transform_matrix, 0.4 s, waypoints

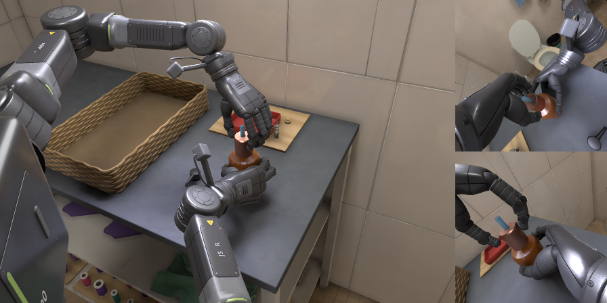R 420 318 893, 15 90 -41, 99 -16 0, 64, tips 16 8 124, 24 87 125, 6 88 125, -10 43 56, -22 42 51. L 419 321 971, 0 0 -100, -50 87 1, 46, tips 15 -16 124, 21 -77 125, 4 -77 126, -12 -78 122, -28 -79 109. Base. Camera 261 -326 1472, 15 77 -63, 97 -24 -7
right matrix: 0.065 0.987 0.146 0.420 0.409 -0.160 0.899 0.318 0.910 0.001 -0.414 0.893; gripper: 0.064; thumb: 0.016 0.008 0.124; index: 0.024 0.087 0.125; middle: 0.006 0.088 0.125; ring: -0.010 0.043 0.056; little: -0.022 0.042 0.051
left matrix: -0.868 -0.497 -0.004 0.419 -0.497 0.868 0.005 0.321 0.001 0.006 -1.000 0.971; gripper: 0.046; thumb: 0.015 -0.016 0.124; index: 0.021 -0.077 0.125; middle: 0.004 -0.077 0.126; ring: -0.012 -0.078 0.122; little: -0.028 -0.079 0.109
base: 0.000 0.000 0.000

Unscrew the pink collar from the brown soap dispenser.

right matrix: 0.071 0.987 0.146 0.422 0.412 -0.163 0.897 0.318 0.909 -0.003 -0.418 0.889; gripper: 0.049; thumb: 0.017 0.057 0.111; index: 0.022 0.062 0.122; middle: 0.005 0.062 0.119; ring: -0.011 0.043 0.055; little: -0.022 0.041 0.051
left matrix: -0.977 0.212 -0.001 0.419 0.212 0.977 0.005 0.321 0.002 0.005 -1.000 0.970; ring: -0.012 -0.077 0.122
